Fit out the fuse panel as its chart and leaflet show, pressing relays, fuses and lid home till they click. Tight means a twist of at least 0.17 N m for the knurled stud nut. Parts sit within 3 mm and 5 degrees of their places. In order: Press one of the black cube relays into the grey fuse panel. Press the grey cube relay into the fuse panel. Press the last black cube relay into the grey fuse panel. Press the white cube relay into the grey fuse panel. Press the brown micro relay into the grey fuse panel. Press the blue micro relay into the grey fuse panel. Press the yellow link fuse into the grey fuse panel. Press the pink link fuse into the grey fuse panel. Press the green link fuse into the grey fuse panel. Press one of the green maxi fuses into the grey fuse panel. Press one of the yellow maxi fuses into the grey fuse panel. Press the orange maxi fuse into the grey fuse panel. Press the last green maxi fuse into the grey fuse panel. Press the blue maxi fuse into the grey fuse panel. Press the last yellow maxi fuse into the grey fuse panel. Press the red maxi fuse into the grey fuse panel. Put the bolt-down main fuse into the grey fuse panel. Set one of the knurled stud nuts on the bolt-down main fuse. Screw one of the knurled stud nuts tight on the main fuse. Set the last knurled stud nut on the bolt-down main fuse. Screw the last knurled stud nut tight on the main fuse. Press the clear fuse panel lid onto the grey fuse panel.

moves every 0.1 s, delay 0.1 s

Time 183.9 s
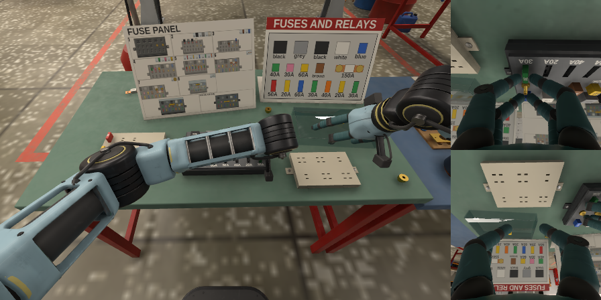C552 R570594337499587550400500498041t518471631i519529631m481566631r481434631e622557253 L523620346502585552400502499018t519517630i519482631m481486631r481514631e448580298 E500552

Lm500496500
Lt500500501r500502500
L498498499
L497488499
L493478500e495489505
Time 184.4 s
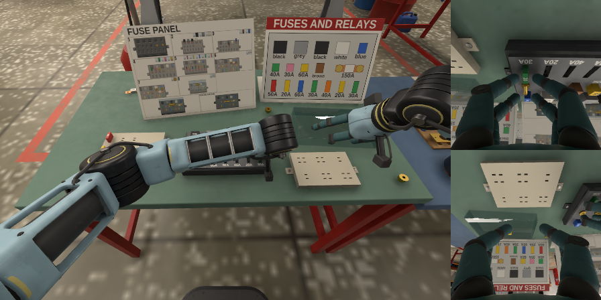C552 R570594337499587550400500498041t518471631i519529631m481566631r481434631e622557253 L523620345502585552400502499019t519518631i519482631m481483631r481517631e448580298 E500552

L477476501
L459480504
L443489505500500501500
L433495507
L429498507499499501500
